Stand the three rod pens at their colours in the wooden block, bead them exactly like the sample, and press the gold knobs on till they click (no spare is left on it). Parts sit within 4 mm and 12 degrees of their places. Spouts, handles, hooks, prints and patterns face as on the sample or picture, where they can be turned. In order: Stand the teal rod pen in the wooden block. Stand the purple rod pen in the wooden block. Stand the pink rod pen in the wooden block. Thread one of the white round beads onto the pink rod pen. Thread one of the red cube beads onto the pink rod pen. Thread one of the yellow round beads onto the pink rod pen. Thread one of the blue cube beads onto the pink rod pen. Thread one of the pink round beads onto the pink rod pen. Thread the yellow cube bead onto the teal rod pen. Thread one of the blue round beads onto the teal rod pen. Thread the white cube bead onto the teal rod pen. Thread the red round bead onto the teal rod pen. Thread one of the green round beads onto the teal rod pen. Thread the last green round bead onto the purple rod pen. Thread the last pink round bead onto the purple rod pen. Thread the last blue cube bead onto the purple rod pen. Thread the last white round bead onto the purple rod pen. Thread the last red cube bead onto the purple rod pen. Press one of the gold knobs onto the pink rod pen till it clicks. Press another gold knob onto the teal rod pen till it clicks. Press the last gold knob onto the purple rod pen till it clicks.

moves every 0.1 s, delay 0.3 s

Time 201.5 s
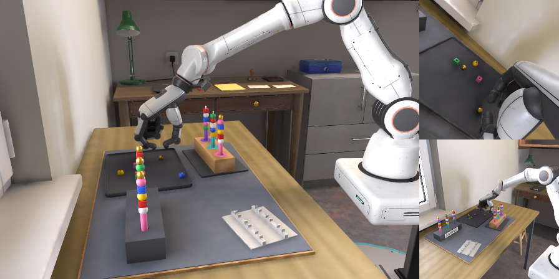C519 R461598505500600500405500468006t524546654i525587657m509561605r486558594l470556584e586495508

hold
R501499499
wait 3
R501503499
R502507497
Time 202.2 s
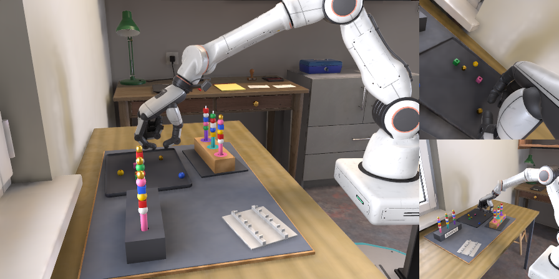C519 R461598504500600500405500468006t524546654i525587657m509561605r486558594l470556584e586495508

R502510497
R501510498
R501510499
R501508500
R501504501
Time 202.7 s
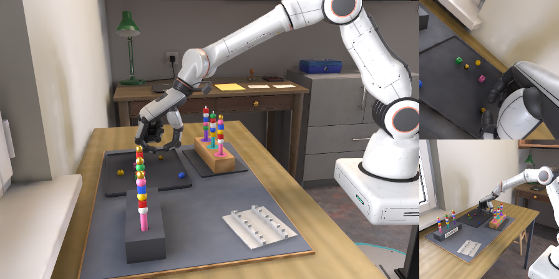C519 R462600503500600500405500468006t524546654i525587657m509561605r486558594l470556584e586495508

R501501501
R501500500
hold
hold
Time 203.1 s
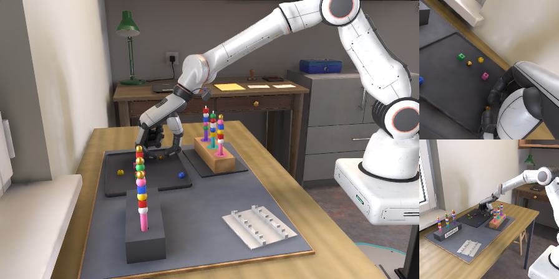C519 R462604503500600500405500468006t524546654i525587657m509561605r486558594l470556584e584496508

hold
Rt500505500i500495500
hold
Ri500495500
Rt500503500i500495500
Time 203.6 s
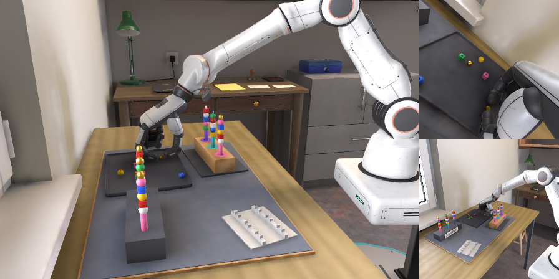C519 R462604503500600500405500468006t524546654i525587657m509561605r486558594l470556584e584496508

Ri500495500
Rt500503500i500495500
Rt500503500i500495500
Rt501501499i501498498
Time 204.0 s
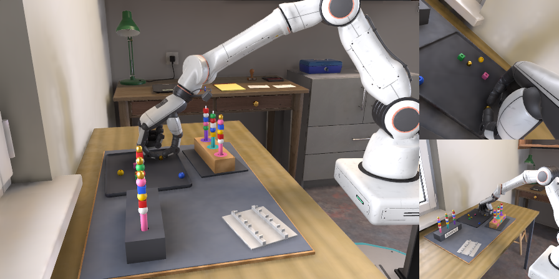C519 R462604503500600500405500468000t524552654i526580657m509561605r486558594l470556584e584496508

Rt501503498i501496497m500501497r500500497l500500498
Rt501505497i501494496m500499495r500500496l501501496
R501494500t501506497i501495497m500500495r500500496
R501485500t501507497i501494497m500500495r500500496l501501496
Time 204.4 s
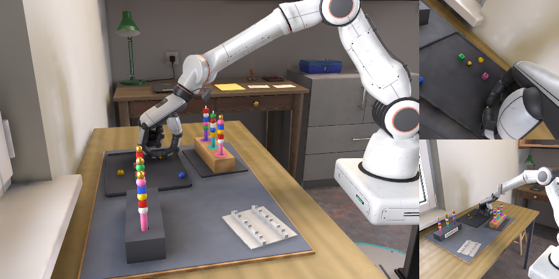C519 R462604503500600500405500468000t524552655i526579657m509561605r486558594l470556584e584496508

R504475500m500500495r500500496l501501497
R511470501m500500496r500501496l501501497
R520465501500499500500m500500496r500501496l500501497
R528461501500498500500m500500496r500501496l500501497
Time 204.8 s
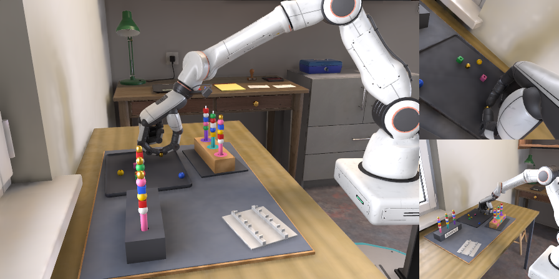C519 R462600503500600500405500468000t524552655i526578657m509562599r486557589l470557579e586495508

R533458500500498499500m500500496r500501496l500501497
R534458500500498499500m500501496r500501496l500501497
R535458500500498499500
R537460500500497499500m500502498r499502498
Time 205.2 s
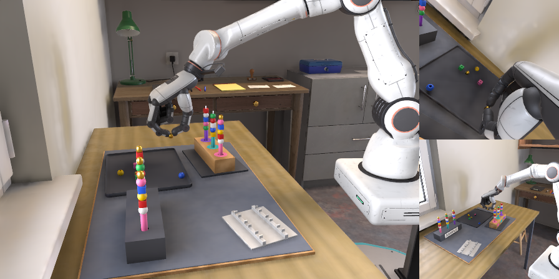C519 R471585503499600500406499466000t524552655i526578657m510562593r486558584l470558575e597489507

R539467500
R540477501500498498500
R535487501500498498500
R525495500
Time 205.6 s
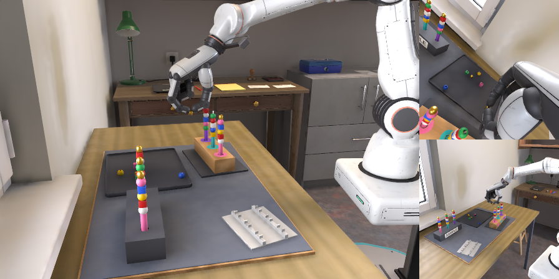C519 R487567503498600500407498463000t524552655i526578657m510563590r486560580l469559573e614483505

R515499500500499498500
hold
hold
hold
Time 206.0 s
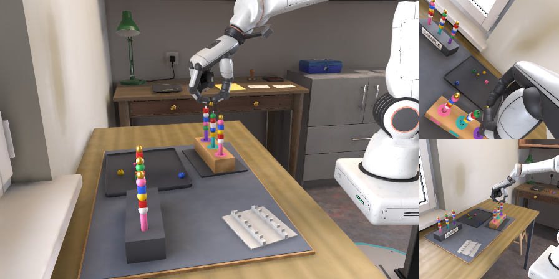C519 R500563503499600500408499462000t524552655i526578657m510564589r485560580l469559573e629480503

hold
R501500500t501508496r500501499
R501502499i501493497
R501504498t501509496
